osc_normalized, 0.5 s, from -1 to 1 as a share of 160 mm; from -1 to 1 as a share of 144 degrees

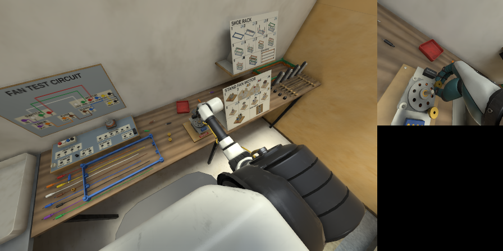R 487 -372 892, 0 0 -100, 99 -17 0, 14, tips 15 33 124, 24 62 125, 6 62 124, -10 42 56, -22 41 51. Base. Head -29 55. Camera 53 -37 1553, 50 -28 -82, -49 -87 0

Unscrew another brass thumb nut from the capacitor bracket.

[0.001, 0.001, -0.002, 0.000, 0.001, -0.298, 0.59, 0.005, -0.046, 0.008, 0.002, 0.030, 0.006, -0.001, 0.026, 0.003, 0.000, 0.000, 0.000, 0.000, 0.000, 0.000, 0.000, 0.000, 0.000, 0.000, 0.000]
